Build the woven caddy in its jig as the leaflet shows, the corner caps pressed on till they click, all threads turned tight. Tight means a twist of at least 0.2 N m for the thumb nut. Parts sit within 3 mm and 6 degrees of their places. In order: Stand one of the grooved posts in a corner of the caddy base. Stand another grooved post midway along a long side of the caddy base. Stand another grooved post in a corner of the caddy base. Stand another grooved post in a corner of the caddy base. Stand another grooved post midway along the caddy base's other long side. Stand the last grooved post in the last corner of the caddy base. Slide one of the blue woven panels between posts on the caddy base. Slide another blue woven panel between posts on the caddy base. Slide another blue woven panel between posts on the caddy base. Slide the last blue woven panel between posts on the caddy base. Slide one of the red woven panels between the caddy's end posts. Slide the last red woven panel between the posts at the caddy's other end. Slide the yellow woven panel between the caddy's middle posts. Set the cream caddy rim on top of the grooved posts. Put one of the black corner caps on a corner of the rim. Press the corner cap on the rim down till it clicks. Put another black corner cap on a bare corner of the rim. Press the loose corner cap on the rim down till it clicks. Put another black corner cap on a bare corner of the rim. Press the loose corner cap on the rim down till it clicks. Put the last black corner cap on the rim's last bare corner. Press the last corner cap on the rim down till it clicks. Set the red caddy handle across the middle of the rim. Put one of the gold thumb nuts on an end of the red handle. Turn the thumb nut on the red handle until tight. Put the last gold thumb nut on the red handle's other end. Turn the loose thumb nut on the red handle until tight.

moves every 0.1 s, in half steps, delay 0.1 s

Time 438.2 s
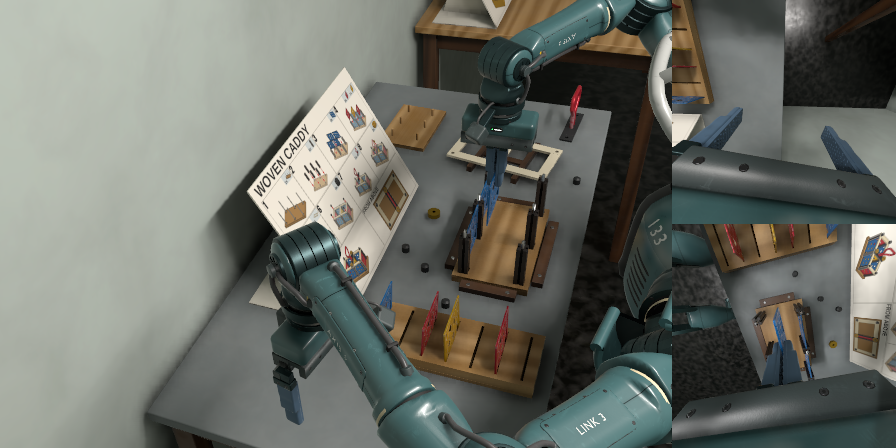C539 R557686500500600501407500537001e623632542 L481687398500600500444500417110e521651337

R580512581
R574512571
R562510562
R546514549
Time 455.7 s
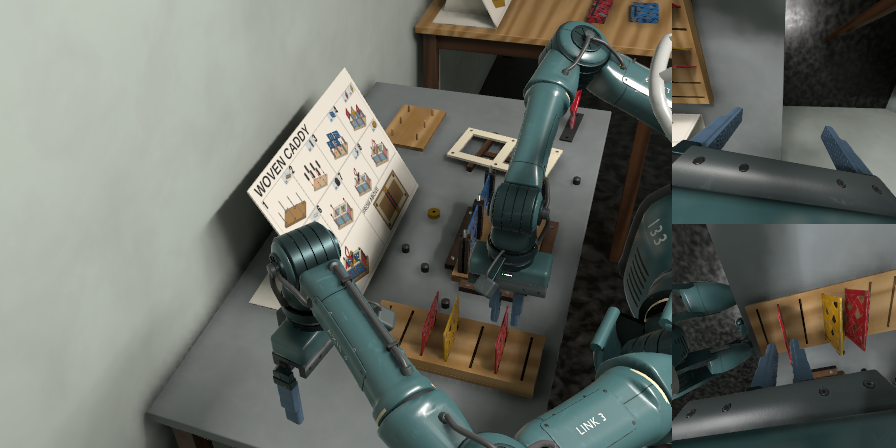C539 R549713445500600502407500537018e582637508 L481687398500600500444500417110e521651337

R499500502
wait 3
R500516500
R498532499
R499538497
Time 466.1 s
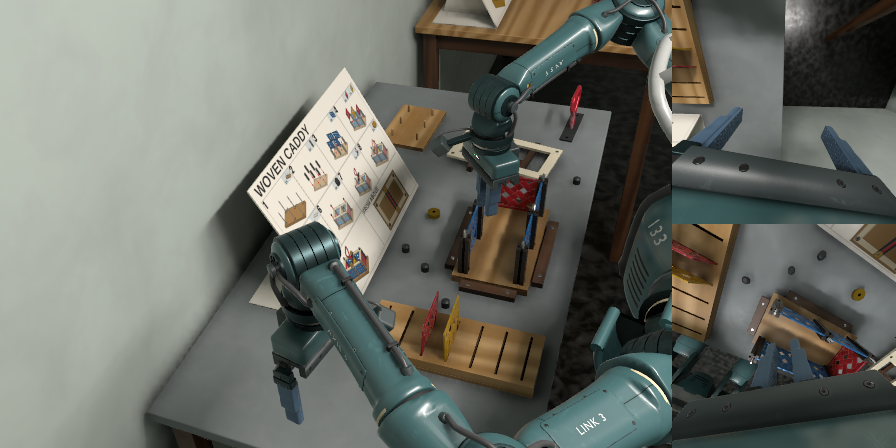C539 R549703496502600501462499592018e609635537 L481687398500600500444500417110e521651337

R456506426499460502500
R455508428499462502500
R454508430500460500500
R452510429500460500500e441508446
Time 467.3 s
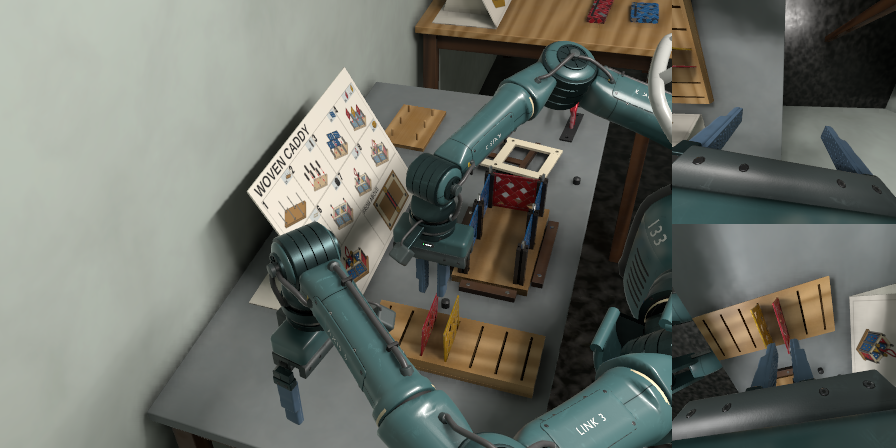C539 R522710457501600502408500539018e577645506 L481687398500600500444500417110e521651337

R494520493
R498514499
hold
R500502500
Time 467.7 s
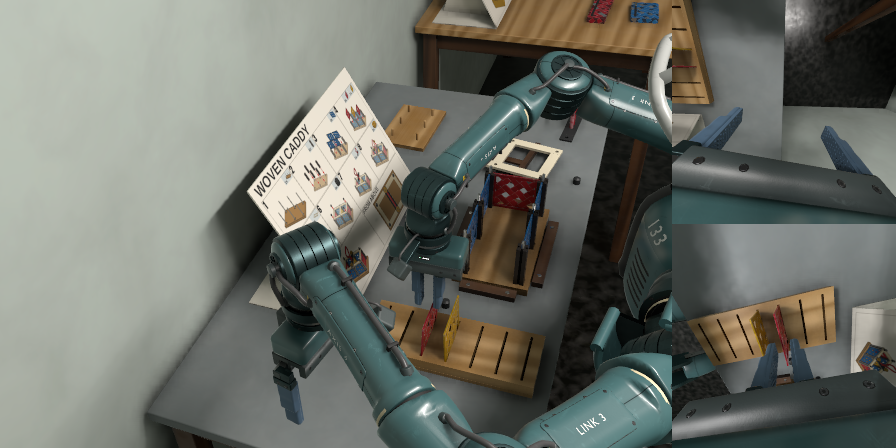C539 R521713456501600502407500537018e576647505 L481687398500600500444500417110e521651337

hold
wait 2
R500516500
R502534501499500502500
R502540501
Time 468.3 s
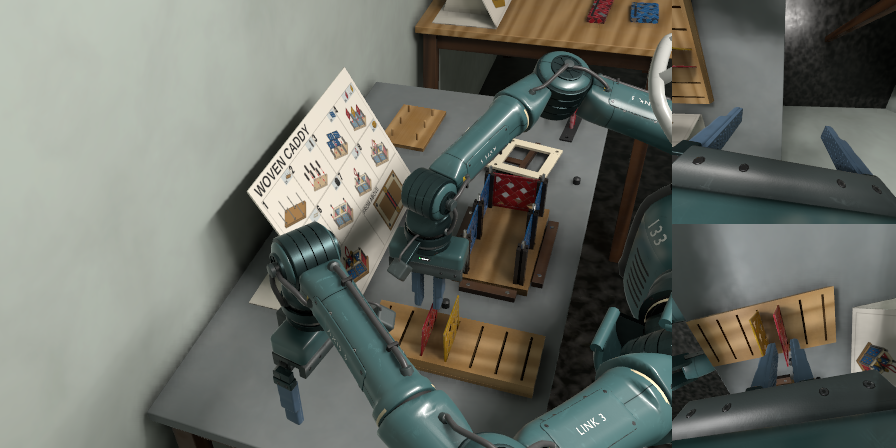C539 R521715456500600502407500537018e576649505 L481687398500600500444500417110e521651337

R501534503
R500524500
R500516500
R500510500
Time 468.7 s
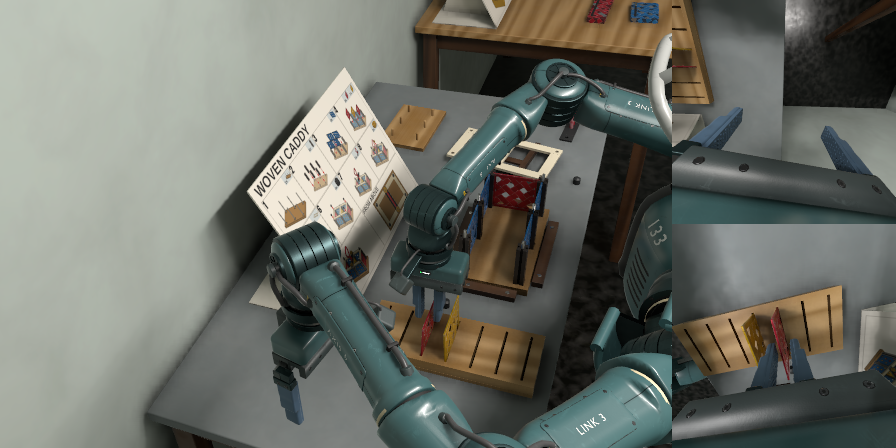C539 R521721456500600502407499537018e575651506 L481687398500600500444500417110e521651337

hold
hold
R500500500500500500481
hold
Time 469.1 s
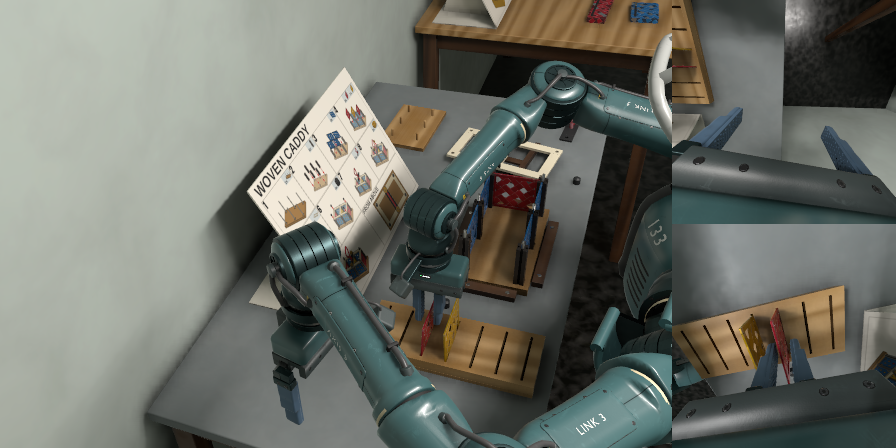C539 R521722456500600502407499537018e575652506 L481687398500600500444500417110e521651337

hold
hold
hold
hold
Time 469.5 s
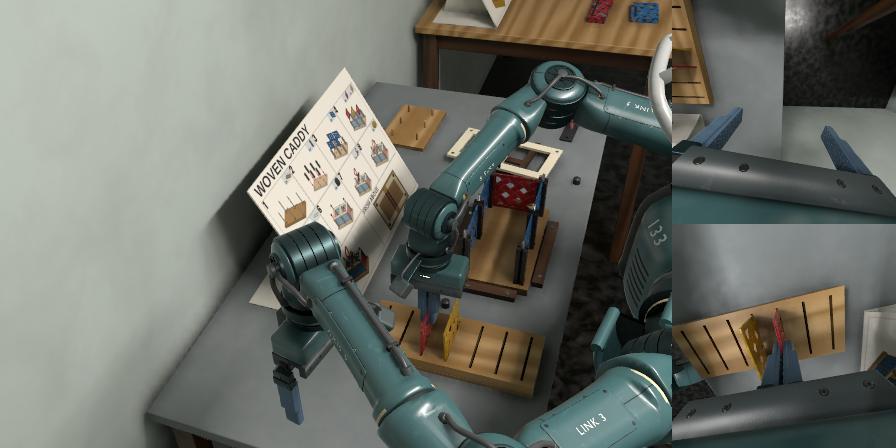C539 R521722456500600502407499537001e575652506 L481687398500600500444500417110e521651337

R500478500
R500452500
R500422500
R502406501500498500500
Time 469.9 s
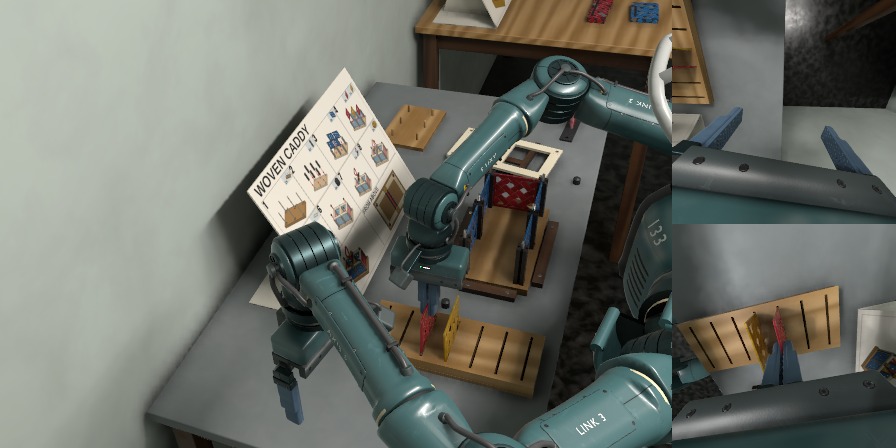C539 R521716456500600502407499537001e576649506 L481687398500600500444500417110e521651337

R508410506500490500500e517452501
R516428513501482498500
R524456521501472498500
R528478525498464499500
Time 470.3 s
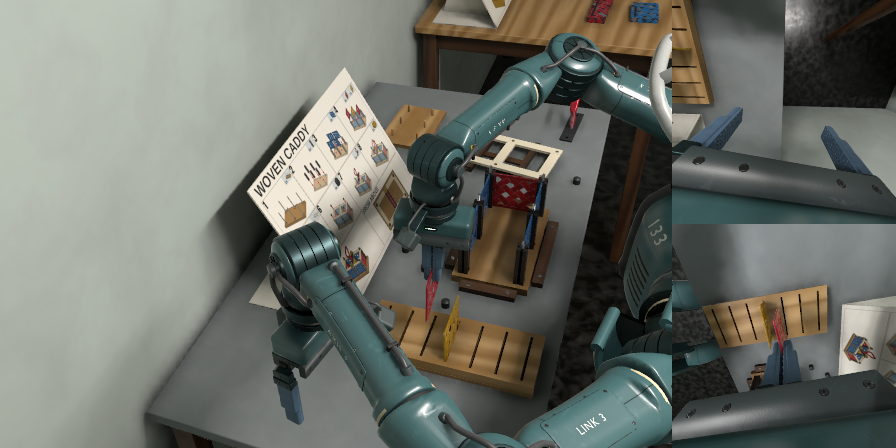C539 R524698458500600502403499526001e580640508 L481687398500600500444500417110e521651337

R531488529498460499500
R533488530500460500500
R534488528500460500500
R533490530501460498500
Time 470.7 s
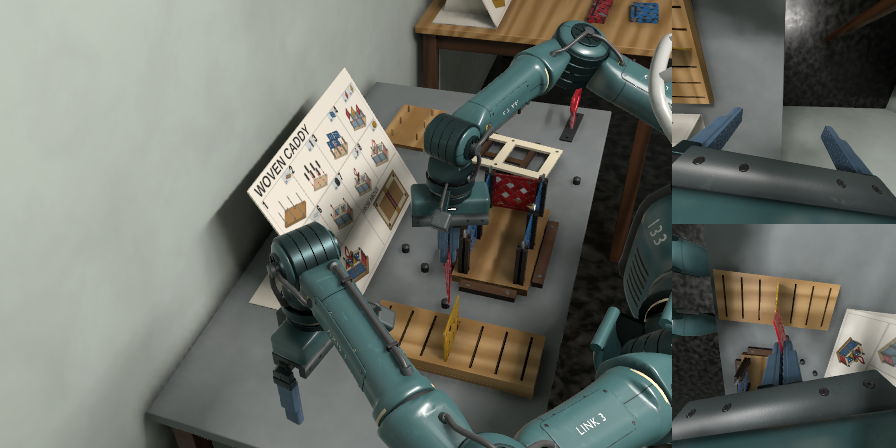C539 R531695464499600501400499497001e585639516 L481687398500600500444500417110e521651337

R531490529501458498500
R531490529500458500500
R533488530498460499500
R533488530499460497500
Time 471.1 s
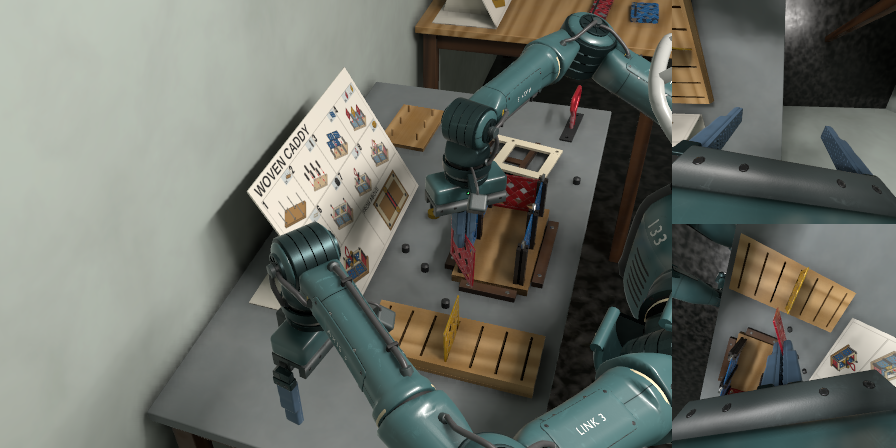C539 R536694470499600501404500471001e589640522 L481687398500600500444500417110e521651337

R531490529501460498500
R531492529500460500500
R530492531500460500500e530502531
R527494534498460499500e531502529
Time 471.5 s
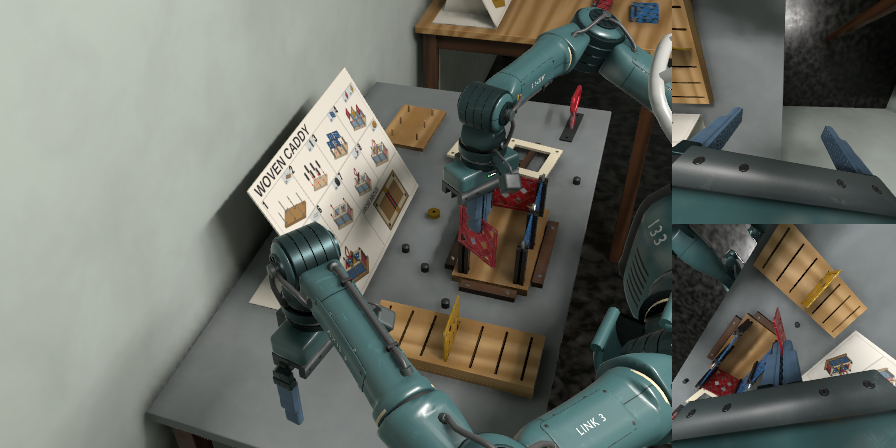C539 R543691476500600500417500445001e594641529 L481687398500600500444500417110e521651337

R526494535501460498500
R525496537501460498500
R523498536500460500500
R522498536498460499500
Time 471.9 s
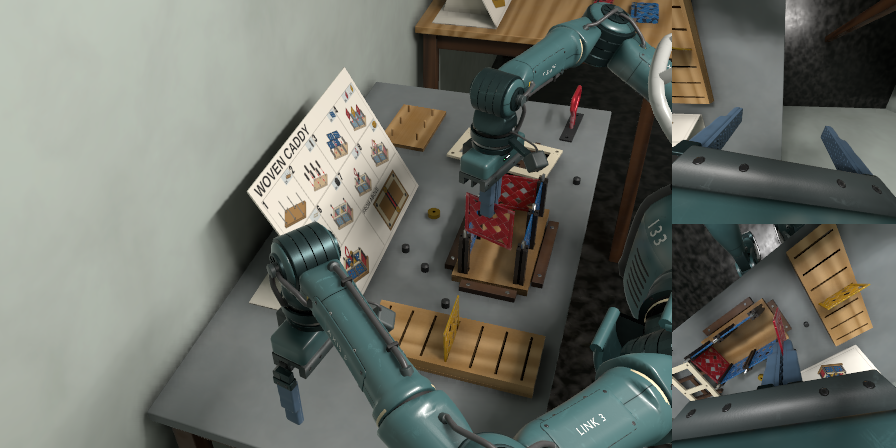C539 R548690483500600500436500423001e601642535 L481687398500600500444500417110e521651337

R520498535500464500500
R519500532501468498500
R514506523501476498500
R509512515500482500500
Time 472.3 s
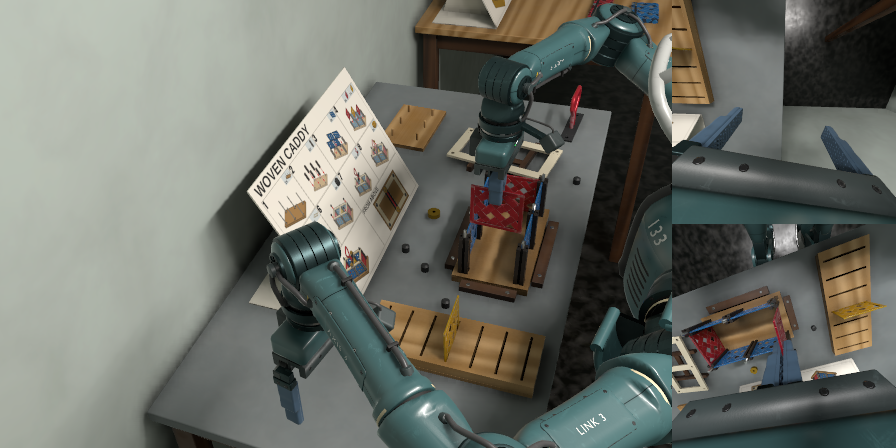C539 R553691490501600500459500409001e607646541 L481687398500600500444500417110e521651337

R505516509
R503516503
R500510500
R498504499
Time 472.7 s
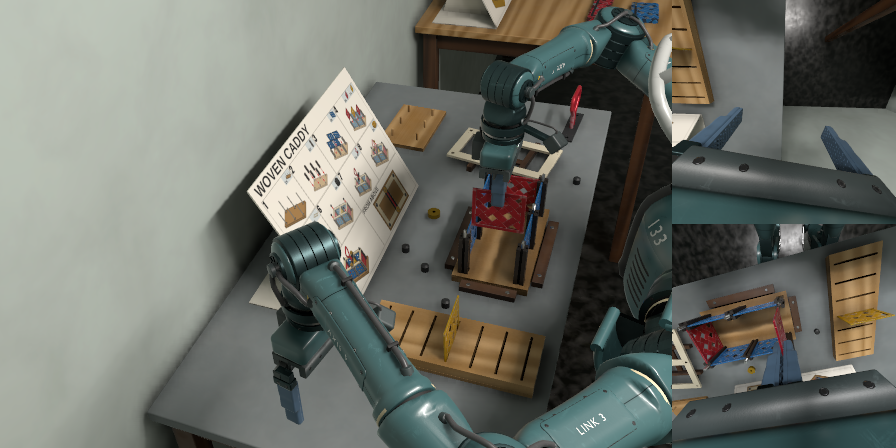C539 R554693492501600500462500407001e608647542 L481687398500600500444500417110e521651337

hold
R500502500
hold
hold
hold
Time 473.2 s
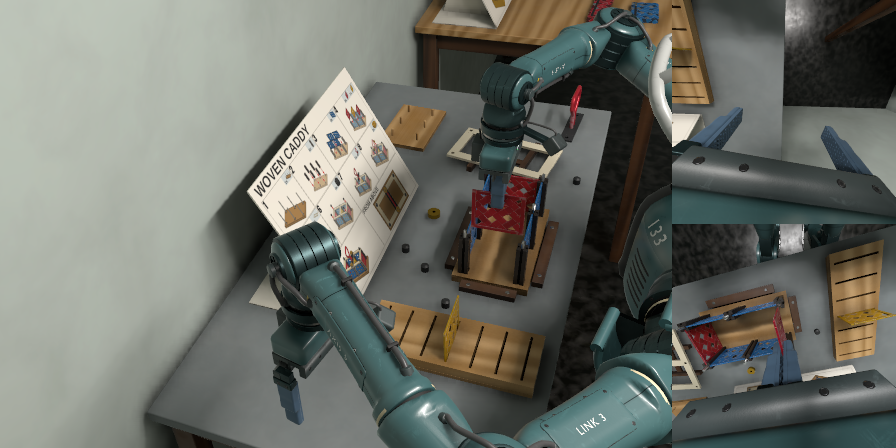C539 R553694491501600500462500407001e608648542 L481687398500600500444500417110e521651337

R496502498
R494506499501498503500
R496516498
R500522500
R500522500
